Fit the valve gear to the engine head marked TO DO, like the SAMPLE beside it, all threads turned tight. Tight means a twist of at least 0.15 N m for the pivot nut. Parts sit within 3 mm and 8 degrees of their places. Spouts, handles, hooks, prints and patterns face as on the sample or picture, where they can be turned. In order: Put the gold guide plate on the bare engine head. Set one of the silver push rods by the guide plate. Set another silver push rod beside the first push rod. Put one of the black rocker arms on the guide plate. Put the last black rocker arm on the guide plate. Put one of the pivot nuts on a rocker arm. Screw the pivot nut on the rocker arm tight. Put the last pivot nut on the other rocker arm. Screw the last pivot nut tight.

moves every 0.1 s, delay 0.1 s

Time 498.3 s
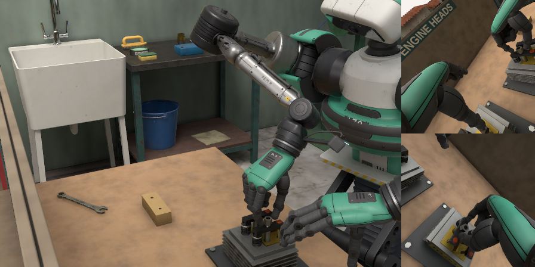C522 R528636457500600501431501427013t515527624i515567625m506543574r490540566l478540559e501555542 L543624414466594505591535478096t515512623i521394624m504394625r487393622l472396602e641639428

R500500500500446500500
R500500500500449499500e492504530
R500500500499456499500e497499520
R499499498499462499500
R499499498499464499500e491521509
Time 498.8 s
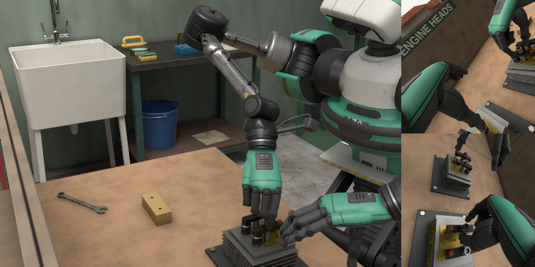C522 R529636457500600501508501400013t515527624i515567625m506543574r490540566l479539559e497557555 L543624414466594505591535478096t515512623i521394624m504394625r487393622l472396602e641638428

R500500499500463499500e486543505
R500500500500461500500e486556501
R500501501500457500500e491558492
R500500500500451500500
R501501501500446500500
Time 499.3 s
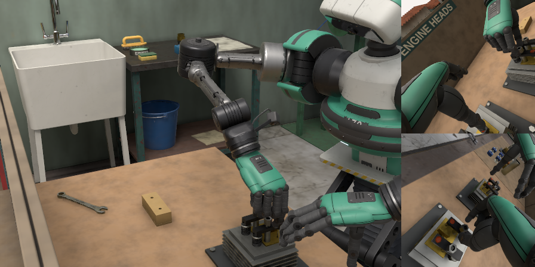C522 R529636457500600501572500430013t515527624i515567625m506543574r490540566l479539559e493581553 L543624414466594505591535478096t515512623i521394624m504394625r487393622l472396602e641638428

R501499500499444500500
R501500500500443500500t500504500i500496500e514510453
R501500500500443501500
R501500500500449501500t500504500i500496500
R501499500500460501500t500499500i500496500e518497465
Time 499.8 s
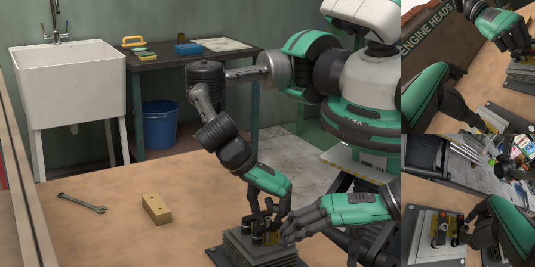C522 R529636457501600500598499518009t515530624i515563625m506543574r490540566l479539559e499587531 L543624414466594505591535478096t515512623i521394624m504394625r487393622l472396602e641639428

R500500500500478501500i500496500
R500499500500498501500i501496500
R499500500501520501500t500499500i501496500
R499500500501539501500i501496500e484499531
R499500500500551501500i500496500
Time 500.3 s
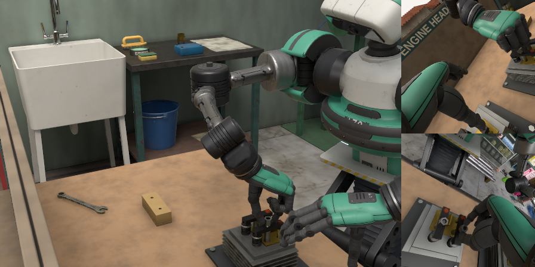C522 R529636457500600501599499511008t515528624i516558626m506544574r490540566l479539559e499586532 L543624414466594505591535478096t515512623i521394624m504394625r487393622l472396602e641639428

R499499500499556501500t500503499i500497499e481493550
R499500500499557500500t501509498i501493497m500500498r500500498l500501499
R498500500499557500500t501513497i502489495m500500497r500500497l500500497e489483546
R498499500499554500500i502488495m500500497l501500497
R499499500499549500500m500500497r500500497l501500497e499467525
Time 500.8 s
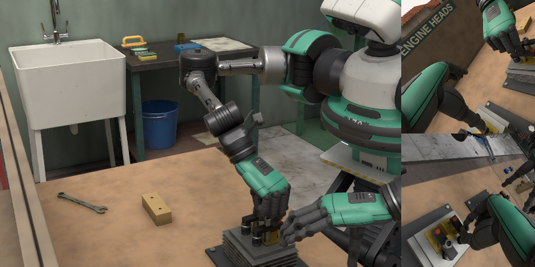C522 R529636457500600501566501424003t515532623i516557625m507544571r491540563l479539557e492580554 L543624414466594506591535478096t515512623i521394624m504394625r487393622l472396602e641639428

R499499500499545500500m500500497r500500497
R499499501499542500500m500500497l500500498
R499499501499541500500m500500497r500500497l500500498e506470500
R499499501500541500500
R499499501500544500500t503509497i502488496m500500497r499501497l500501498
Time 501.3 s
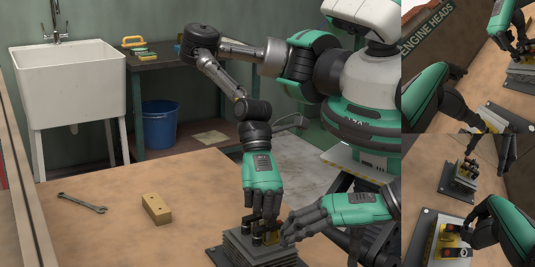C522 R529636457501600501497501400003t514533624i516557625m507544567r491540559l479539554e495565556 L543624414466594505591535478096t515512623i521394624m504394625r487393622l472396602e641639428

R499499501500548501500e506491476
R499499501500552501500m500500497
R500499501500555501500m500501498r500501499l500501499e515492455
R500499501500557501500
R500499502501557501500e521497450
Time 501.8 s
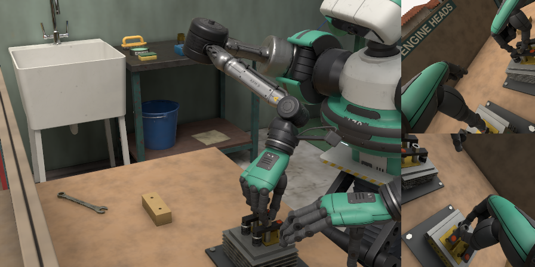C522 R528636457501600499419501441004t515532623i517557625m507545563r490541557l478541552e500562539 L543624414466594505591535478096t515512623i521394624m504394625r487393622l472396602e641639428

R501499502501557500500m500500499r500502499l500501499
R501499502501557500500e524506456
R502499502501556500500
R502499502501556501500t502509498i501489496e524504467
R502499502501547500500t500504499i500495498e524494474
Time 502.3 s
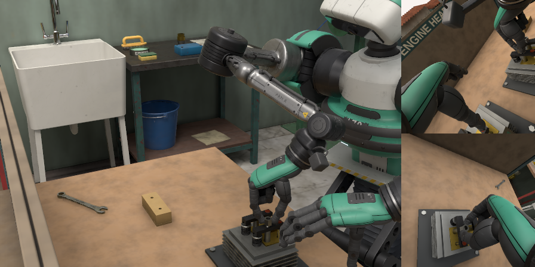C522 R528636457501600499403501525004t515532623i517557625m507545562r490543556l478542551e508565522 L543624414466594505591535478096t515512623i521394624m504394625r487393622l472396602e641639428

R502499501501535500500t499500500i500501500e521486483
R502499501500520500500t500499500
R501499500500509500500t500498500i500501500e506495496
Rt500497500i500501500
R500499500t500496500i500503500
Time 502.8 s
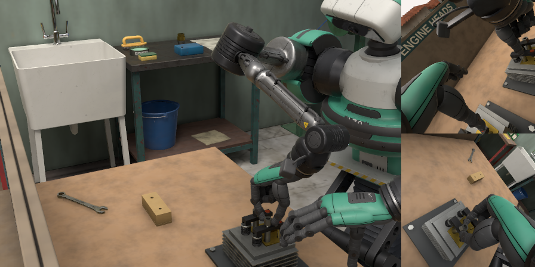C522 R528636457500600500424500565008t515530624i516560626m507545562r490543556l478542551e516561514 L543624414466594505591535478096t515512623i521394624m504394625r487393622l472396602e641638428

Rt500498500
Rt500501500
Rt500501500i499504500m500499505r500498504l500500503
R499500500500495500500t500500501i499504500m500499506r500499504l501498505
R499500500500487500500t500499501m500500506r500498507l501497504
R499499500500473500500m500500503l501498504
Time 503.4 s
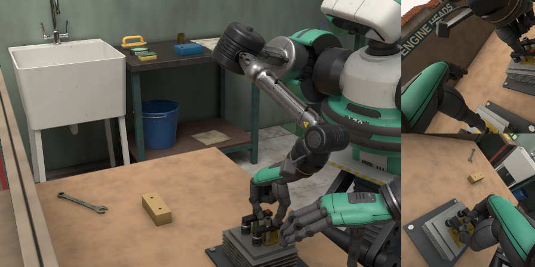C522 R528636457500600500422500563011t515528624i516565626m507544566r490541559l478541553e516561514 L543624414466594505591535478096t515512623i521394624m504394625r487393622l472396602e641638428

R500499500500458500500t500499500m500500502r500499505l500500503e490485519
R500499500500447500500i499500500m500500502r500500502l500500503
R500499500500443501500r500500502
R500499499500443500500m499500502e479489538
R500500500500444500500m499500502l500500501
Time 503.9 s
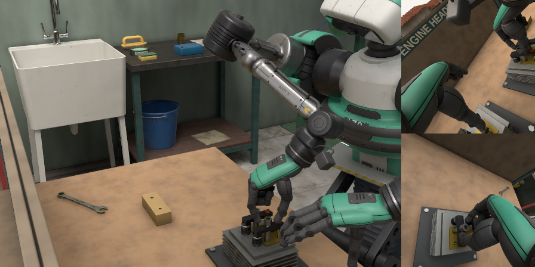C522 R528636457500600500401500485013t515527624i515567626m507544571r490540566l479539559e508554528 L543624414466594505591535478096t515512623i521394624m504394625r487393622l472396602e641639428

R500499500500444500500m500500502e478497546
R500500500499443500500m500500502
R500500499499444499500m500500502e482506546
R500500500500447499500
R500500500500451500500e493503527
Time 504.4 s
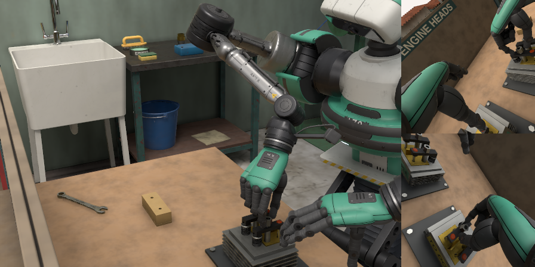C522 R528636457500600501458501409013t515527624i515567626m506543574r490540566l478539560e499556550 L543624414466594505591535478096t515512623i521394624m504394625r487393622l472396602e641639428

R500499500500457500500
R499499499499462499500
R499500498499464499500e488528510
R500500499499462499500e485546506
R500501500500461500500e486558501
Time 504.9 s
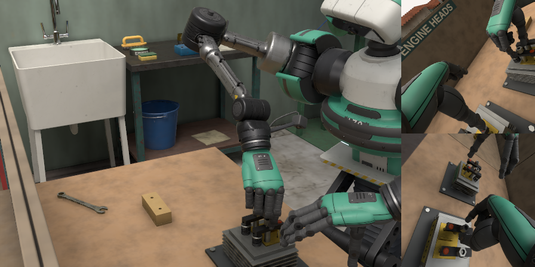C522 R529636457500600500528500404013t515527624i515567626m506543574r490540566l478539560e495566556 L543624414466594505591535478096t515512623i521394624m504394625r487393622l472396602e641639428

R500501501500457500500e492554491
R500500501501451500500
R501500500500445500500
R501500499500443500500e510516457
R501500500500442500500t500505500i501494500
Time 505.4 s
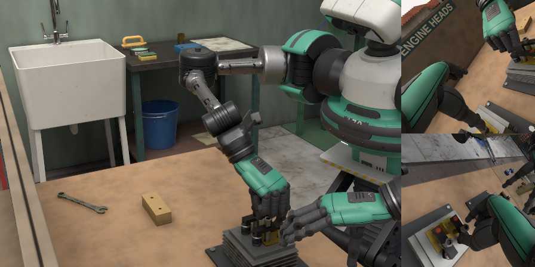C522 R529636457501600500590500456013t515527624i515567626m506543574r490540566l478539560e494585544 L543624414466594505591535478096t515512623i521394624m504394625r487393622l472396602e641639428

R501500500500442501500e520503450
R501500500500448501500t500505500i501493500
R501500501500460501500t500499500i500494500
R500500501501478501500t500499500i500494500
R500499500500499501500i501493500
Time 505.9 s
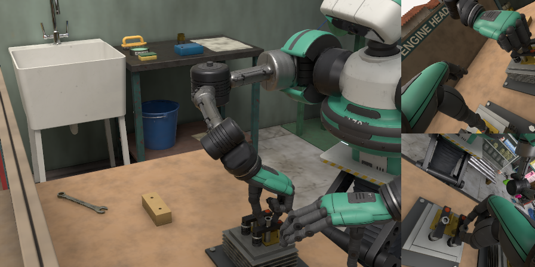C522 R529636457502600500592499539006t515529625i516558626m506543574r490540566l478539560e502586526 L543624414466594505591535478096t515512623i521394624m504394625r487393622l472396602e641639428

R499500500500520502500t500503499e491496515
R499500500500540501500t500508498i501493497m500500499r500500499l501500499
R498500500500552501500t501512497i501489495m500500497r500500497l501500497e479496544
R498500500500557500500t502514496i502486494
R498500500500558500500m500500497r500500497l501500497e485488549
